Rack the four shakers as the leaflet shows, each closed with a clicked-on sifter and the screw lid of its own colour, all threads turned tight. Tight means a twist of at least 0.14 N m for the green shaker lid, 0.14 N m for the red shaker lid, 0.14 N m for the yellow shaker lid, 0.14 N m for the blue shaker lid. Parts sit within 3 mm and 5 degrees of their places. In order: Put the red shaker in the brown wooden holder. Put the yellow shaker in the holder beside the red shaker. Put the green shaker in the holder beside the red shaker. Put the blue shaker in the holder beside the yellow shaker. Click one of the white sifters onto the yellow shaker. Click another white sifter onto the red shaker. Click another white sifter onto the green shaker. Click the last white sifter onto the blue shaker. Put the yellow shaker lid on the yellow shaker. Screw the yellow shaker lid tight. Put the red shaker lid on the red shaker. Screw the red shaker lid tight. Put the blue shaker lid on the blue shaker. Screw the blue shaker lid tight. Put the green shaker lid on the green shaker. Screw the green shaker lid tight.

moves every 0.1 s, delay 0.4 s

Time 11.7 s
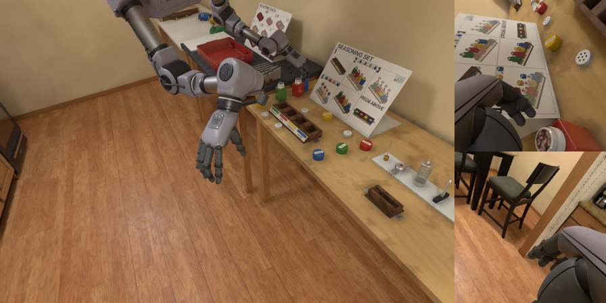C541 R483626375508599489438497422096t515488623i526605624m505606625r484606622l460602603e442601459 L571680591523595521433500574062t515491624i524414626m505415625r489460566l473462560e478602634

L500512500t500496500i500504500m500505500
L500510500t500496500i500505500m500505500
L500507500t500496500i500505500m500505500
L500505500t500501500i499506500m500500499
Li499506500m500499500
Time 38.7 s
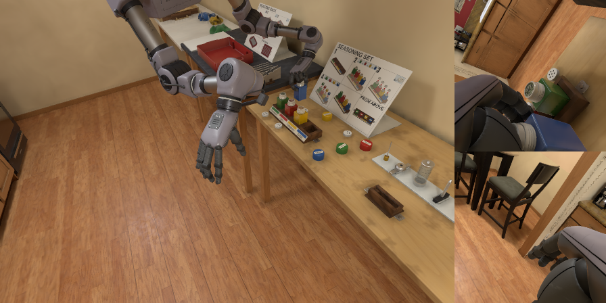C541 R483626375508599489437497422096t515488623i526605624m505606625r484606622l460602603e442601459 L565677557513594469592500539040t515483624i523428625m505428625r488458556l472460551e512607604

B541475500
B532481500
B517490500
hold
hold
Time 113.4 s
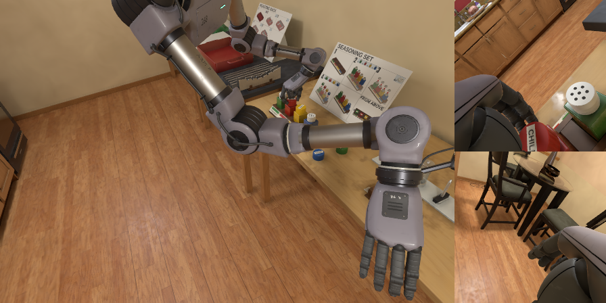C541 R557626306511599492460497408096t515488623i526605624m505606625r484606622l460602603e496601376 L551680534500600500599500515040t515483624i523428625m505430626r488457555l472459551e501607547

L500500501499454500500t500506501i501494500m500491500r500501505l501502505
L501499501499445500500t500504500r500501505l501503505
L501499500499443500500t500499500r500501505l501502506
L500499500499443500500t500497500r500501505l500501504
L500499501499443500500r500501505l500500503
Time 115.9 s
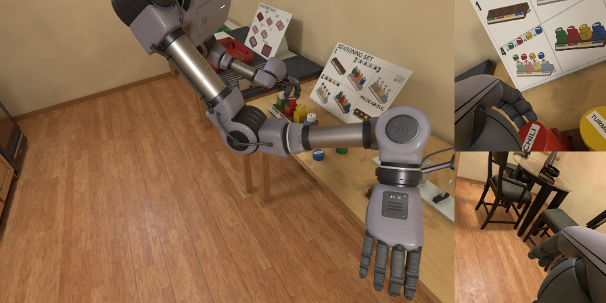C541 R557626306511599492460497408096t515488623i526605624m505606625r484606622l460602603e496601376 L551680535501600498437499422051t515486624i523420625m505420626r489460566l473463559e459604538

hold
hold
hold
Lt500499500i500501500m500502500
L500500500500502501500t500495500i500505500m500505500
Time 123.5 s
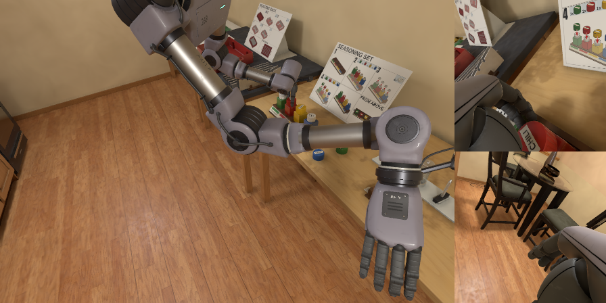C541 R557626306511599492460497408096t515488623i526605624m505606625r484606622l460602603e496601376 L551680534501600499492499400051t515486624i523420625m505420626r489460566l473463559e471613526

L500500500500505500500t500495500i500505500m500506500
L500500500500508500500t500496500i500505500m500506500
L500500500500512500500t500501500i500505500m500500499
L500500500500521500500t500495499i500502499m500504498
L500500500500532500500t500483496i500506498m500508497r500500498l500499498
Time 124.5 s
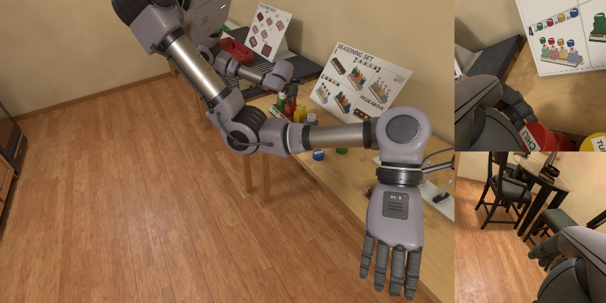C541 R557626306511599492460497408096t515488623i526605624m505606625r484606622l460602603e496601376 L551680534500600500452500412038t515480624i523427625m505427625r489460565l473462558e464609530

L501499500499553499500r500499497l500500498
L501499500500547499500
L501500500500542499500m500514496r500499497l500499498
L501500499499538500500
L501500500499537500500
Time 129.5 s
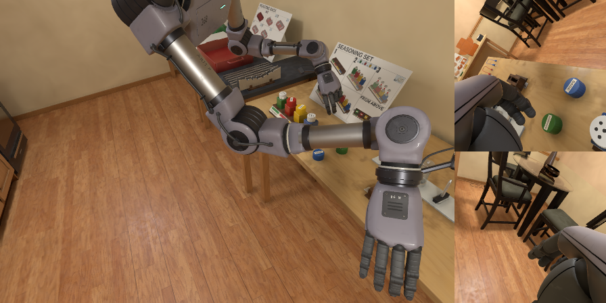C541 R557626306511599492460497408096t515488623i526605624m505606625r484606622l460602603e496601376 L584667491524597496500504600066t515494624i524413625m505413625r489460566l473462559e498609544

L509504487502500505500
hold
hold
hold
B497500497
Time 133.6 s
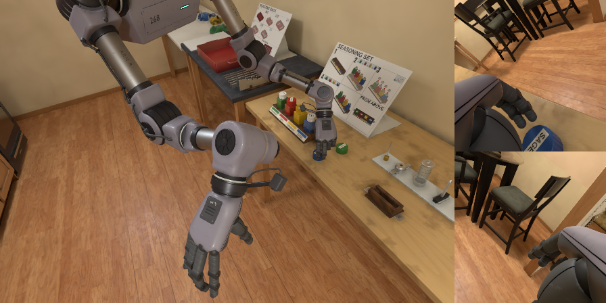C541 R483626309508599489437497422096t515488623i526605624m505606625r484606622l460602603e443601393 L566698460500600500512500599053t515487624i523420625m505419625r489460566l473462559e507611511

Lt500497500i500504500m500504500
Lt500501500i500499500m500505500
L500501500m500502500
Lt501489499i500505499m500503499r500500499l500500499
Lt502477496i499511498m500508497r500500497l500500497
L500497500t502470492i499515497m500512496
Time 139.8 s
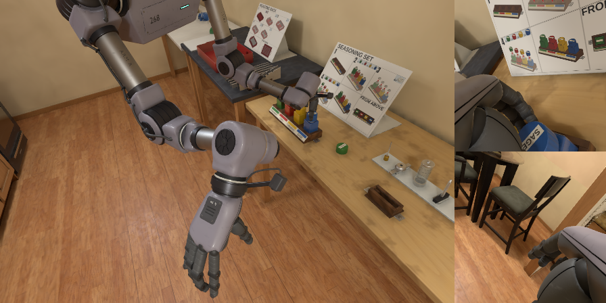C541 R483626309508599489437497422096t515488623i526605624m505606625r484606622l460602603e443601393 L567679498500600500457500410037t515480624i523428625m505429625r488457556l472460551e484617512

L500501500499561499500
L500501500499559500500
L500501500499557500500
L500501500499555500500
L500501500499555500500t502471492m500512496
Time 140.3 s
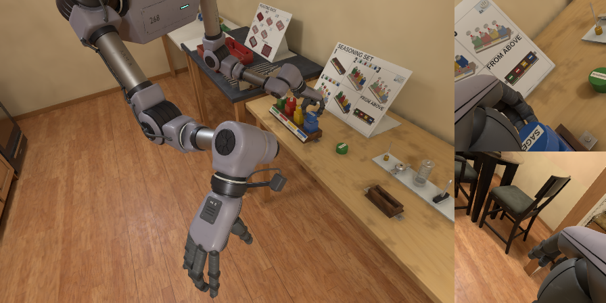C541 R483626309508599489437497422096t515488623i526605624m505606625r484606622l460602603e443601393 L567679498500600500400500496037t515481624i523428625m505429625r488457556l472460551e472616536

L500502500500556500500
L500501500500560500500
L499501500499561501500
L500501500499560501500
L500501500500560501500
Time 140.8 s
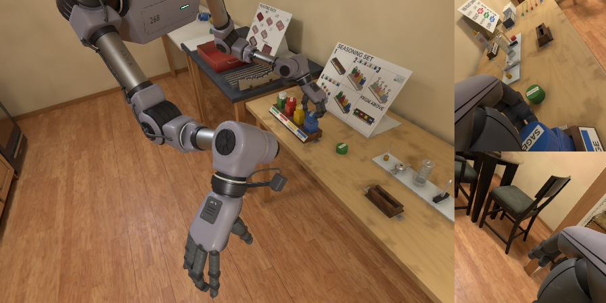C541 R483626309508599489437497422096t515488623i526605624m505606625r484606622l460602603e443601393 L567679498500600501443500582037t516481624i523428625m505429625r488457556l472460551e486608556

L500501500500561501500
L500501501501560501500
L500501500501562501500
L499501500501555501500
L499501500502544500500
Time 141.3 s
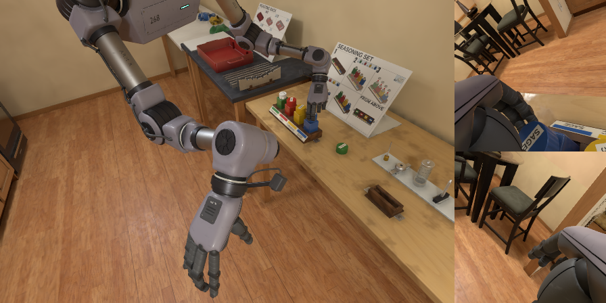C541 R483626309508599489437497422096t515488623i526605624m505606625r484606622l460602603e443601393 L567679498502600500545499589037t515480624i523428625m505429625r488457556l472460551e509606546

L500501500502529500500
L500501500501513500500
hold
hold
L500500500500500500500
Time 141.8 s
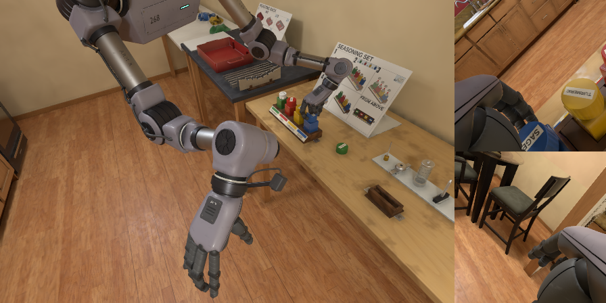C541 R483626309508599489437497422096t515488623i526605624m505606625r484606622l460602603e443601393 L566679498501600499599499513037t515480624i523428625m505429625r488457556l472460551e519606519

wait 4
L500501500500499500500t501484497i499509498m500507498
L501501500501498500500t500499500i500501500m500501500
L501501500501496500500t500501500i500499500m500499500
L500501500500493500500
L500501500500486500500t500501500i500499500m500499500
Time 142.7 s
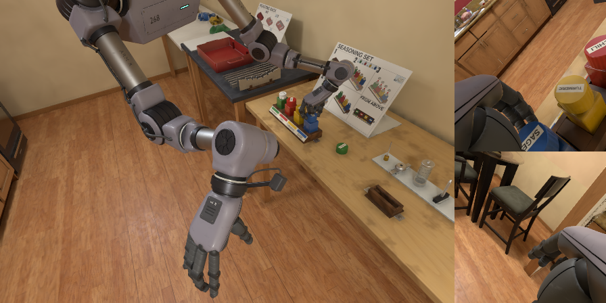C541 R483626309508599489437497422096t515488623i526605624m505606625r484606622l460602603e443601393 L566679498500600499600500502037t515480624i523428625m505429625r488457556l472460551e519606516

L500501500500477500500
L501500500500463500500t501504500i500496500m500496500
L500500501499451500500t501505500i501493500m500494500r500502504l500501503
L500500501499444500500t501504500i501495500r500501505l500501504
L499500500499442500500t500501500i500498500r500501505l500501505
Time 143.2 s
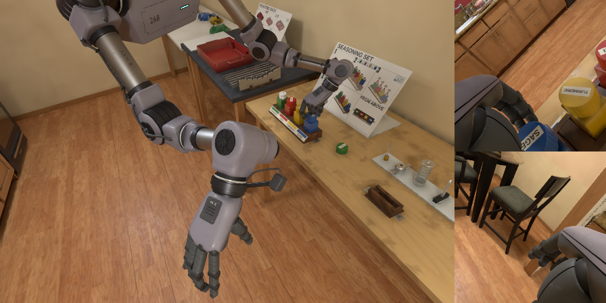C541 R483626309508599489437497422096t515488623i526605624m505606625r484606622l460602603e443601393 L566680498500600500598500518042t514483624i523425625m505426625r488457556l472460551e519605518

L500499499498442500500r500501505l500501504
L499499500498442500500r500501505l500501504
L500500500498443499500r500501504
L500500499499443499500
L500500499499444499500
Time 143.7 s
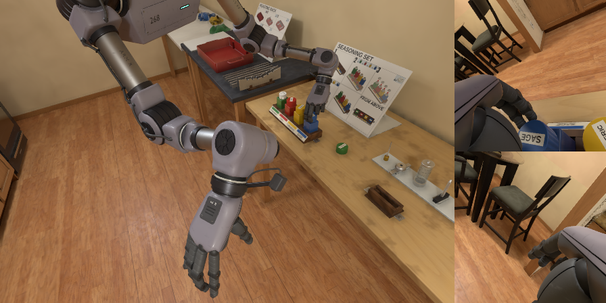C541 R483626309508599489437497422096t515488623i526605624m505606625r484606622l460602603e443601393 L567680498500600501547499588052t515487624i524420625m505420625r488459561l473461556e512606541

L500500499499445499500
L500500500499446499500
L500500500500445498500
L499500500500444498500
L499500499501443499500
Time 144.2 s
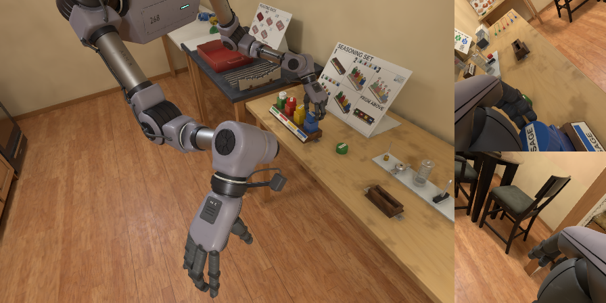C541 R483626309508599489437497422096t515488623i526605624m505606625r484606622l460602603e443601393 L567680498499600500449499586051t515487624i524420625m505420625r489460566l473462559e491607557

L500500500501443499500
L501500500501443499500
L500500500501443500500
L500499500501443500500
L500499500502443500500
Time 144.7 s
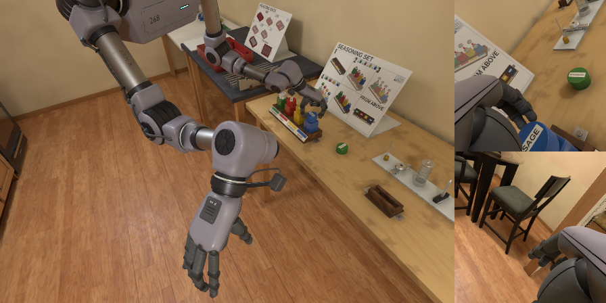C541 R483626309508599489437497422096t515488623i526605624m505606625r484606622l460602603e443601393 L567680498499600499400499503051t515487624i524420625m505420625r489460566l473462559e473615541

L499499500502444500500
L499499499501450501500
L499499500501460501500
L500499501501475501500
L500499500501489501500
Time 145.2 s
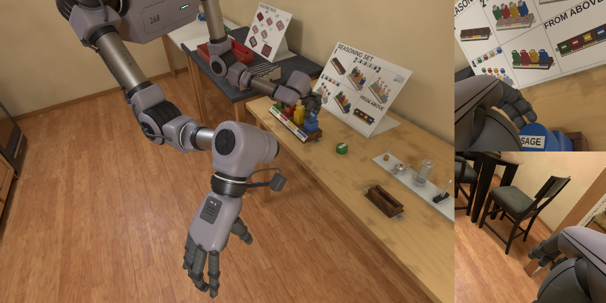C541 R483626309508599489437497422096t515488623i526605624m505606625r484606622l460602603e443601393 L567680499501600499445499416051t515486624i524420625m505420625r489460566l473462559e479618518

hold
hold
L500500500500501500500t500499500i500501500m500501500
L500500500500502500500t500495500i500505500m500505500
L500500500500504500500
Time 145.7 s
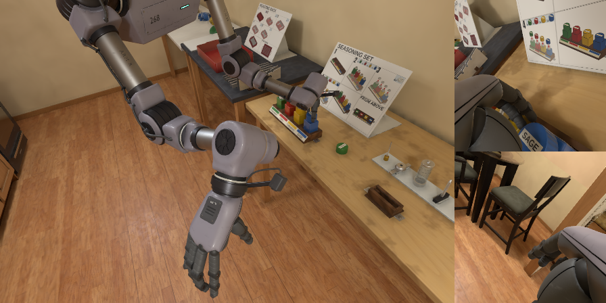C541 R483626309508599489437497422096t515488623i526605624m505606625r484606622l460602603e443601393 L567679499501600499492499400051t515486624i524420625m505420625r489460566l473462559e492616508

L500500500500505500500t500495500i500505500m500505500
L500500500500508500500t500501500i499505500m500505500
L500500500500512500500i500505500m500505500
L500501500500522500500i499506500m500501500
L501501500500532500500t500492499i500502499m500502499
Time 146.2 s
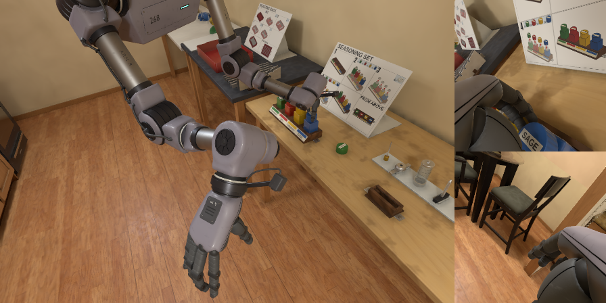C541 R483626309508599489437497422096t515488623i526605624m505606625r484606622l460602603e443601393 L567679499500600499488500401044t515483624i523424625m505425625r489460566l473462559e491616508

L500501500500544500500t501480497i500505499m500506498r500500497l500500498
L500500500500555499500t502471493i499510497m500512496
L500500501500560499500t502471492i499513497m500513495r500500497l500500497
L501500500500562499500t502471492i499515496m500516495r500500497
L501500500499561499500l500500498
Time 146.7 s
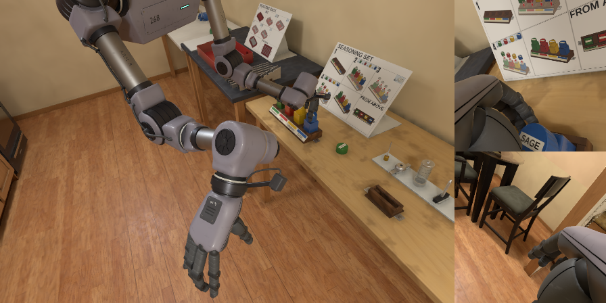C541 R483626309508599489437497422096t515488623i526605624m505606625r484606622l460602603e443601393 L567680498500600500451499413040t515483624i523428625m505428625r489460566l473462559e484617512

L501500500499562499500r500500497l500500498
L501500500499559499500m500515495r500500497l500500498
L501500500499557499500
L501500500499556500500r500499497l500499498
L501500500499556500500
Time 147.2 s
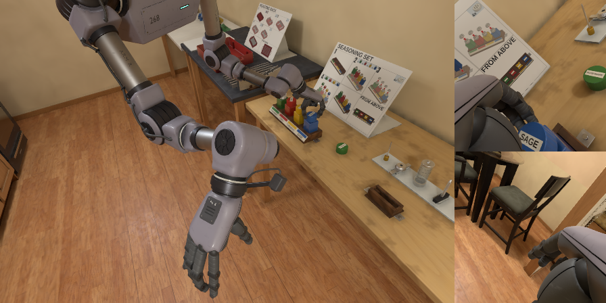C541 R483626309508599489437497422096t515488623i526605624m505606625r484606622l460602603e443601393 L567680498499600500400499502037t515481624i523429625m505429625r489460561l473462556e472617534

L500500500499557500500
L500500500499558501500t503471492i499514497r500499499l500499498
L500500500499558501500
L500500500499560501500
L500500499500562501500
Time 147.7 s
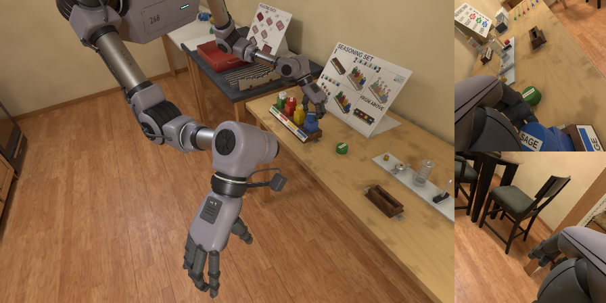C541 R483626309508599489437497422096t515488623i526605624m505606625r484606622l460602603e443601393 L567680498501600501450499586037t515481624i523429625m505429625r488459557l473461553e485609555

L500500499500561501500
L500500499501562501500
L500500500501563501500
L500500500502555501500
L500499499502545501500
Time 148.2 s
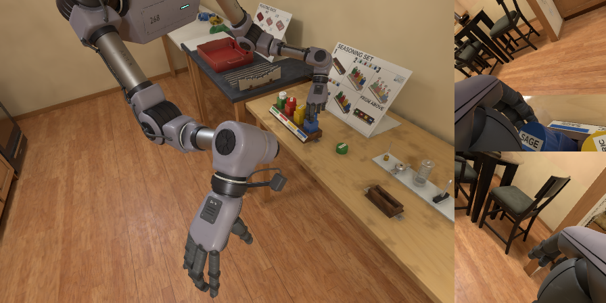C541 R483626309508599489437497422096t515488623i526605624m505606625r484606622l460602603e443601393 L566680498502600500551499586037t516481624i523429625m505429625r488458556l472460551e508606547

L500499499502530501500
L500499499502515501500
hold
Lt501475493i499513497m500513495r500499499l500499500
Lt500480496i499510498m500511497
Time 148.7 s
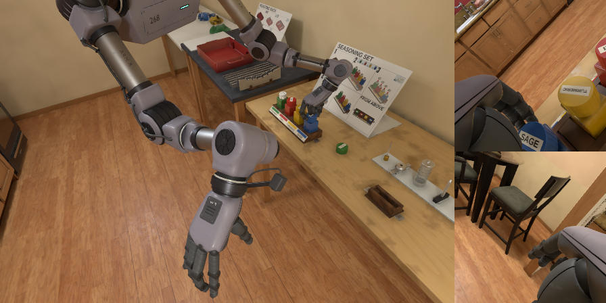C541 R483626309508599489437496422096t515488623i526605624m505606625r484606622l460602603e443601393 L566680498501600498600499508037t516480624i523429625m505429625r488458556l472460551e519606519

L501500500500499500500t500490498i500505499m500506498
L501500500500498500500t501500500i500501500m500501500r500501501l500501500
L501500500500497499500i500499500m500499500
L500500500500495499500t501500500
L500500500500490500500t500500499i500499500m500499500
L500500500500483500500t500501500i500499500
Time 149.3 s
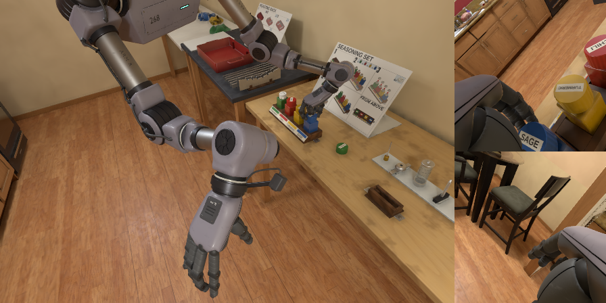C541 R483626309508599489437497422096t515488623i526605624m505606625r484606622l460602603e443601393 L566680498500600500600500501038t515481624i523428625m505428626r488457555l472460551e519605515

L501500500499470500500t500504500i500495500m500495500
L500500500499455500500t499505500i501493499m500492499r500501504l500501504
L501500501499444500500t499503500i501494500m500494500r500501505l500502506
L500500500499441500500i500498500m500498500r500501505l500501506
L500500500498441500500t500499500r500501506l500501504
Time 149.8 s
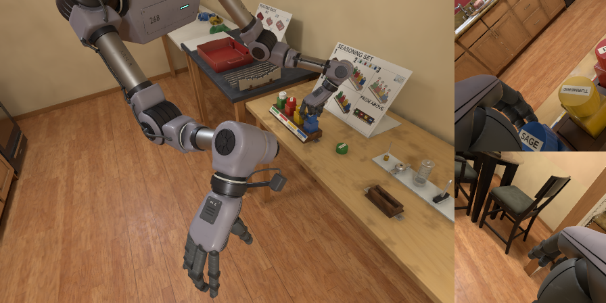C541 R483626309508599489437497422096t515488623i526605624m505606625r484606622l460602603e443601393 L566680498501600500599499517042t516483624i523426626m505426626r488458556l472461551e519606518

L500500500498440500500l500500503
L499500500498441500500
L499500500498441500500
L500500500499442499500r500500501
L500500500499442499500
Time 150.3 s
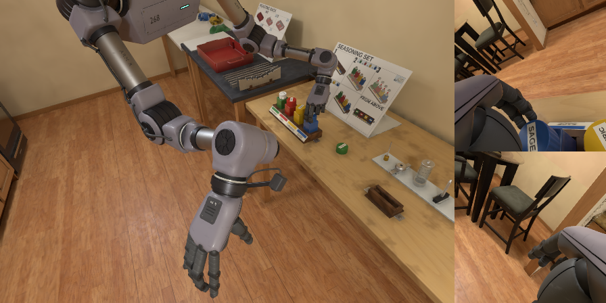C541 R483626309508599489437497422096t515488623i526605624m505606625r484606622l460602603e443601393 L567680498501600501544498590052t515487624i524420625m505420626r489460563l473462557e509606545

L500500499499443498500
L500500500500444498500
L500500500501444499500
L500500500501442499500
L500500499501440499500
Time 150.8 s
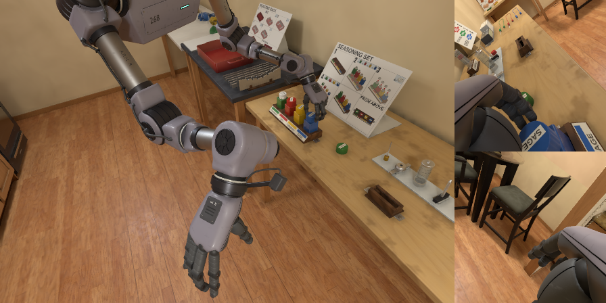C541 R483626309508599489437497422096t515488623i526605624m505606625r484606622l460602603e443601393 L567680498499600500444499583051t515486624i523420625m505420626r489460566l473462559e487608556

L500500500501441499500
L500500500501440499500
L500500500502441500500
L500500500502440500500
L500499500501441500500
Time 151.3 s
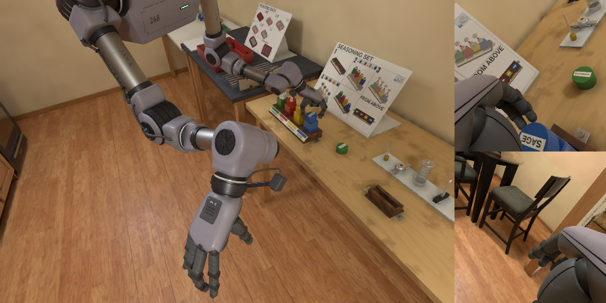C541 R483626309508599489437497422096t515488623i526605624m505606625r484606622l460602603e443601393 L567680498499600499400499496051t515486624i523420625m505420626r489460566l473462559e472616536

L499499500501445501500
L499499500501454502500
L500499500501467501500
L499499500501483501500
hold
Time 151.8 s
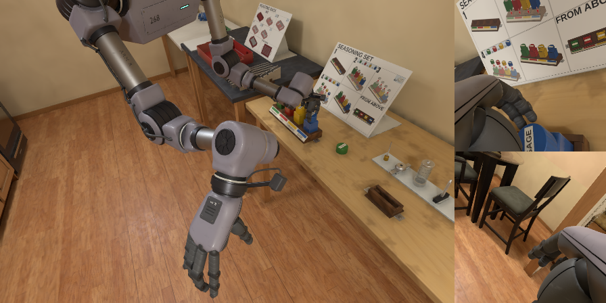C541 R483626309508599489437497422096t515488623i526605624m505606625r484606622l460602603e443601393 L567680499501600498456499410051t515486624i523420625m505420626r489460566l473462559e483618513

hold
hold
L500500500501501500500t500497500i500503500m500503500
L500500500500502500500t500495500i500505500m500505500
L500500500500503500500m500505500
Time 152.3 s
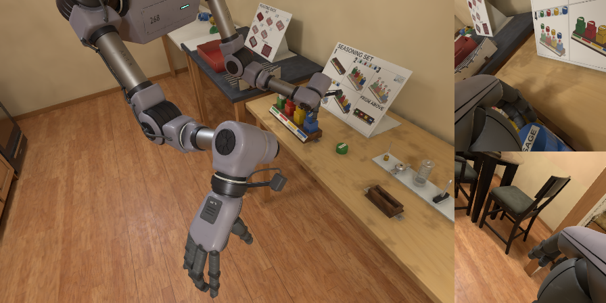C541 R483626309508599489437497422096t515488623i526605624m505606625r484606622l460602603e443601393 L567680499501600499504499400051t515486624i523420625m505420626r489460566l473462559e494615507

L500500500500505500500t500496500i500505500m500505500
L500500500500508500500t500501500i500505500m500505500
L500500500500512500500i500505500m500502500
L500501500500521500500i500505500m500500499
L500501500500532500500t500494500i500502500m500503499
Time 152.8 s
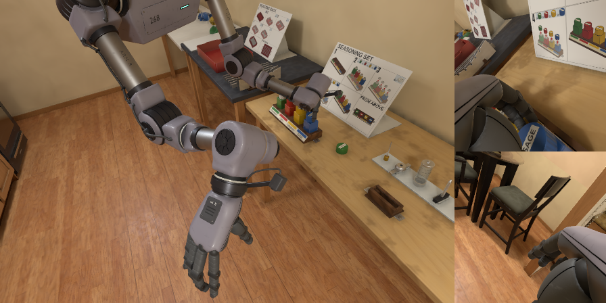C541 R483626309508599489437497422096t515488623i526605624m505606625r484606622l460602603e443601393 L567680499501600500501500400043t515483624i523424625m505425626r489460566l473462559e494615507

L500501500500544500500t501482497i500506498m500509497r500500498l500500498
L500501500500553500500t502472493i499511497m500513496r500500497
L500500500500556499500t502471492i499514496m500514495r500500497l500500497
L500500501500557499500t502471492i499515496m500515495r500500497
L501500501500557499500r500500497l500500498
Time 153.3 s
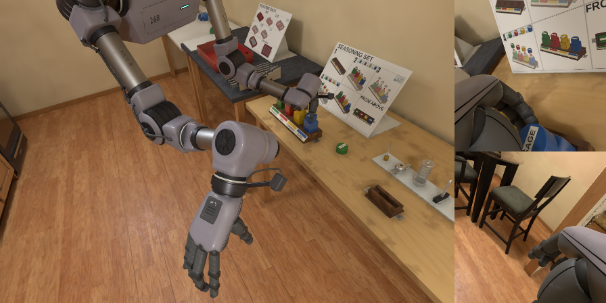C541 R483626309508599489437497422096t515488623i526605624m505606625r484606622l460602603e443601393 L567680499500600500462500407040t515483624i523428626m505428625r489460566l473462559e487617510

L501500501499558499500r500500497l500500498
L501500501499557499500i499514497r500500497l500500498
L501500501499557499500
L501500501499556499500r500499497l500499498
L501500501499555500500
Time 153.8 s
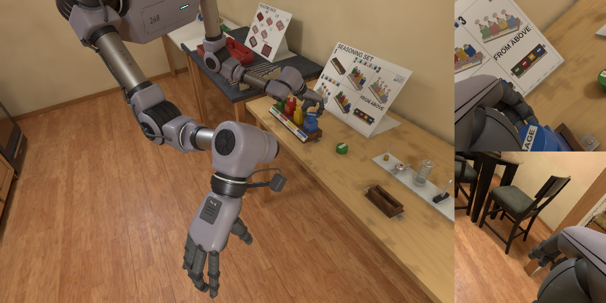C541 R483626309508599489437497422096t515488623i526605624m505606625r484606622l460602603e443601393 L567680498499600501401500483037t516481624i523429625m505429625r489460561l473462556e472617530

L500501500500555500500
L501501500500556500500t501472492r500499499l500499498
L500501501499556501500
L501500501499558501500
L501500500499557501500t501471492r500499499l500499499
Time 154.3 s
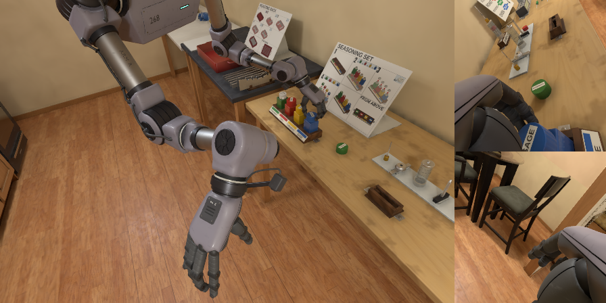C541 R483626309508599489437497422096t515488623i526605624m505606625r484606622l460602603e443601393 L567680498500600501433500574037t516481624i523429625m505429625r488459557l473461553e481611552

L500500500500556501500
L500500499500544501500
L501500499500528501500
L500500500500518501500
L500500500500515501500
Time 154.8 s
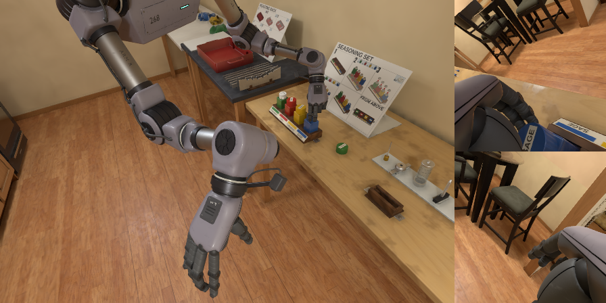C541 R483626309508599489437497422096t515488623i526605624m505606625r484606622l460602603e443601393 L566680498501600500527500596037t516481624i523429625m505429625r488458556l472460551e503606552

L501500499501514501500
L501500499501514500500
L501500499500514500500
L501500500500515500500t498472492
L500500500500500500500
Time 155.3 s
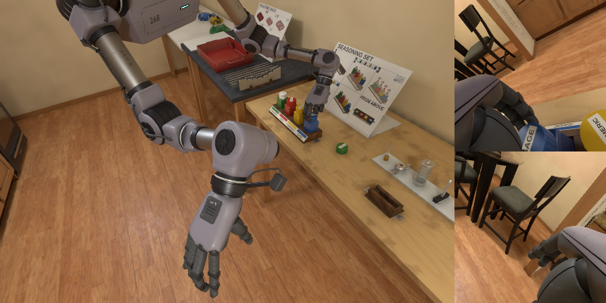C541 R483626309508599489437497422096t515488623i526605624m505606625r484606622l460602603e443601393 L566680498501600499566500575037t516481624i523429625m505429625r488457555l472460550e513606539

Lt494472492
hold
hold
hold
Lt497473493m500513496
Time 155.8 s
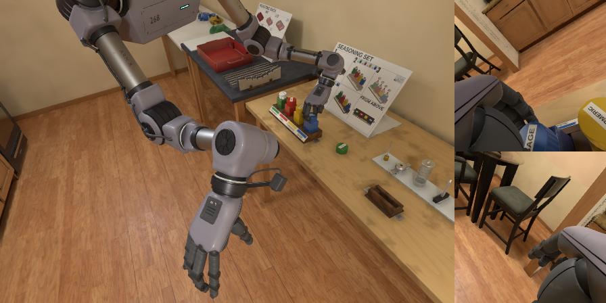C541 R483626309508599489437497422096t515488623i526605624m505606625r484606622l460602603e443601393 L566680498501600499575500566037t519481624i523429625m505429625r488457555l472460550e515606534

L501499499t497487497i500507498m500506498
L501498499t500501500i500500501m500501500
Li500499500m500499500
hold
Lt499500500i500499500m500499500
Lt499501500i500499500m500499500
Lt499504500i501495500m500494500r500500501l500500501
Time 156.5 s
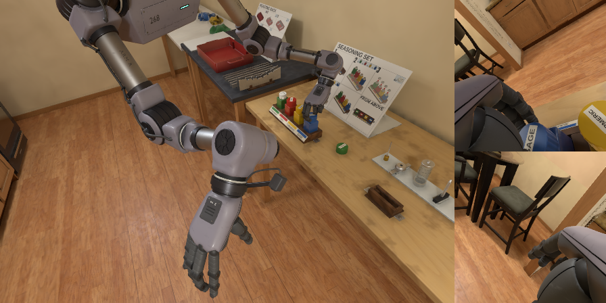C541 R483626309508599489437497422096t515488623i526605624m505606625r484606622l460602603e443601393 L566680498501600499575500567040t519483624i523427626m505429625r488457555l472460550e515606535

Lt497507500i501492500m500491500r500501505l500501504
L503492497t497509500i501490500m500489500r500502507l501503505
L507481491t498508500i501491500m500491500r500502507l501502506
L515477482499487497500t499504500r500501505l500501505
L522482472496469493500r500501503
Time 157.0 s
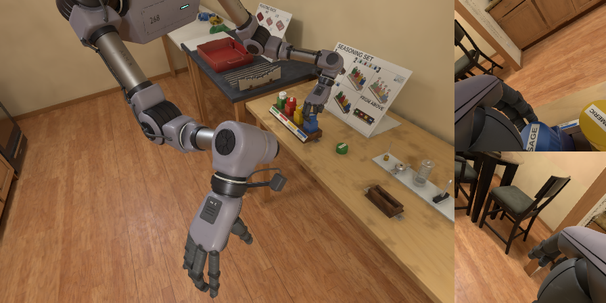C541 R483626309508599489437497422096t515488623i526605624m505606625r484606622l460602603e443601393 L566680498501600499575500566047t518486625i523423626m505424626r488457556l472460551e515606535

L524490469492457489500t499500500r500500502l500500502
L523495467488453487500
L522500469484454487500
L522503469481454488500
L523509470484453497500
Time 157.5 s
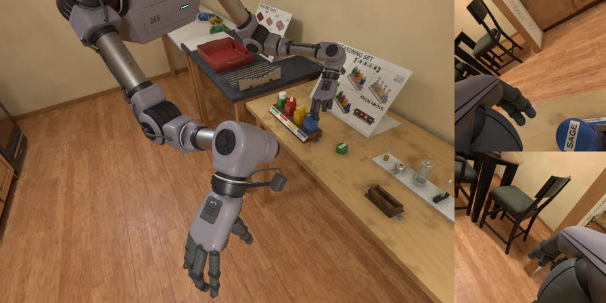C541 R483626309508599489437497422096t515488623i526605624m505606625r484606622l460602603e443601393 L574672489508600497553498585066t516494625i524413626m505413626r489460565l473462559e514606537

L523515471489454509500
L523524474494453517500
L518534480498453519500
L509539487502465516500
L504538493505480513500
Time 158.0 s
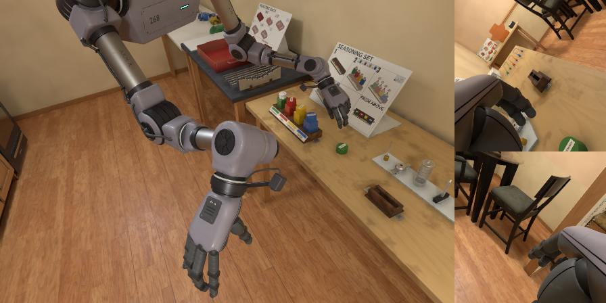C541 R483626309508599489437497422096t515488623i526605624m505606625r484606622l460602603e443601393 L586673473526596489474518595066t515494625i524413626m505413626r489460566l473462559e499612538

L502526498504491508500
L500513500
hold
hold
L500504500501500499500i500499500m500501500
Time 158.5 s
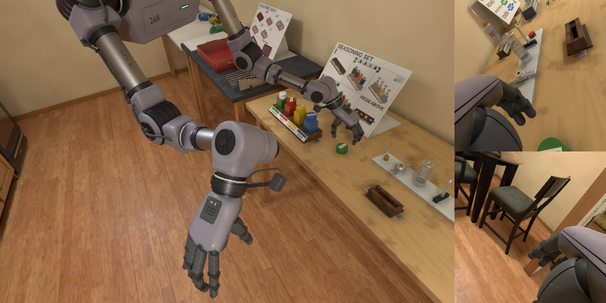C541 R483626309508599489437497422096t515488623i526605624m505606625r484606622l460602603e443601393 L592691466501600499422501562066t515494625i524413626m505413626r489460566l473462559e504613512

L499509501t500496500i500502500m500504500
L499512501501500500500i500503500m500505500
L500511501t500496500m500505500
L500511500t500496500i500503500m500505500
L499510501t500496500i500503500m500505500
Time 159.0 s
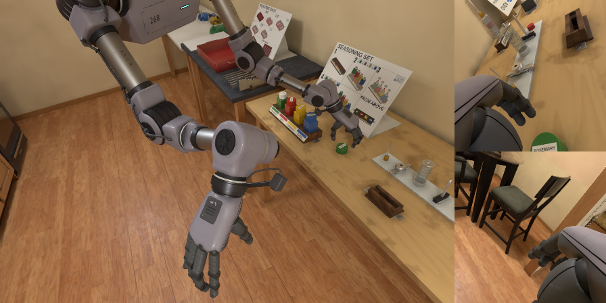C541 R483626309508599489437497422096t515488623i526605624m505606625r484606622l460602603e443601393 L592694466500600500421500561066t515494625i524412626m505414626r489460566l473462559e505612509

L500508500t500496500i500504500m500506500
L500506500t500496500i500504500m500506500
L500505500t500496500i500504500m500506500
L500504500t500496500i500505500m500506500
Lt500496500i499506500m500506500
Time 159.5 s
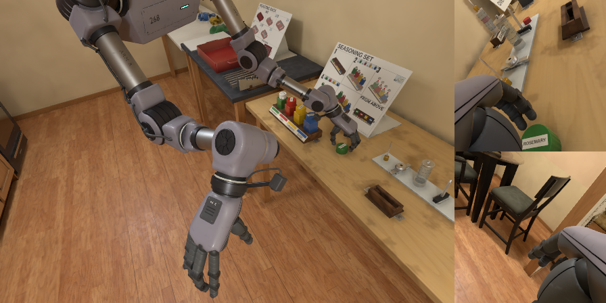C541 R483626309508599489437497422096t515488623i526605624m505606625r484606622l460602603e443601393 L592699467500600501421500561053t515487625i524417626m505422626r489460566l473462559e508610506

Lt500501500i499506500m500501500
Li499506500
Li499507499
Li499507499
Lt501488498m500506498r500500499l500500499
